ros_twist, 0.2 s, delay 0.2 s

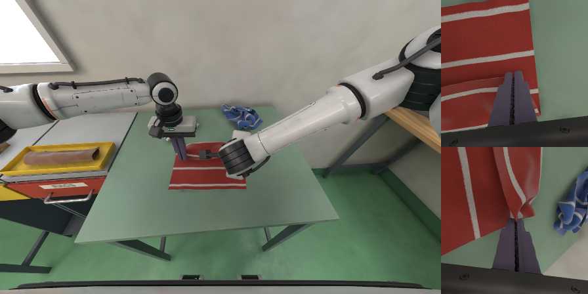R 501 -73 887, 65 -15 -74, 72 -16 67, 2. L 489 140 884, 0 0 -100, -1 100 0, 2. Base. Head 0 48. Camera 149 0 1313, 67 0 -74, 0 -100 0

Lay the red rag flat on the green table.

right_twist: {linear: {x: -0.016, y: -0.001, z: -0.010}, angular: {x: -0.01, y: -0.12, z: -0.07}}
right_gripper: {position: 0.000}
left_twist: {linear: {x: -0.009, y: -0.001, z: -0.008}, angular: {x: 0.00, y: 0.00, z: 0.00}}
left_gripper: {position: 0.000}
cmd_vel: {linear: {x: 0.000, y: 0.000}, angular: {z: 0.00}}
head: {pan: 0.00, tilt: 0.00}
